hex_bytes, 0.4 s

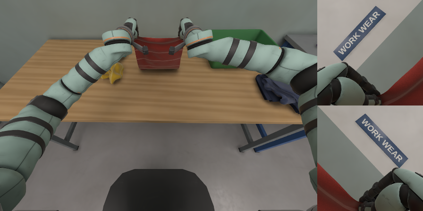R 96 265 539, -5 73 68, -5 -68 73, 0, tips 13 31 105, 18 41 105, 5 39 104. L -97 266 539, 5 74 67, -5 68 -74, 0, tips 13 -33 105, 17 -43 106, 5 -42 105. Base. Head 0 48. Camera 533, 0 84 55, 100 0 0

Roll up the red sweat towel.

82C5167E899A7F781AFFF800800800800800800800800800826AEC7EF6678097FCFFF800800800800800800800800800800800800800800
